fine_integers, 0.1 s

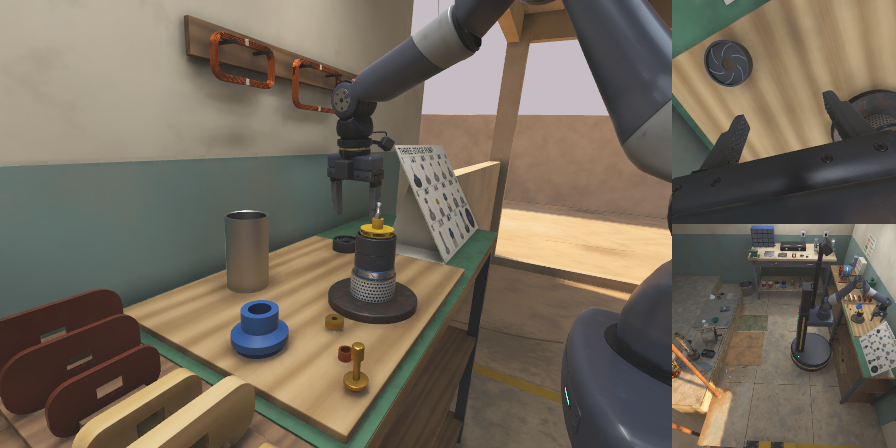R 568 -135 126, -2 -9 -100, -99 15 1, 84. Base. Camera 237 497 281, 50 -83 -25, -85 -52 4
56829,-13491,12646,19937,-23249,850,8407,0,0,0

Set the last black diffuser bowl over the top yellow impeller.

59587,-16848,10172,16706,-25383,994,8407,0,12,2
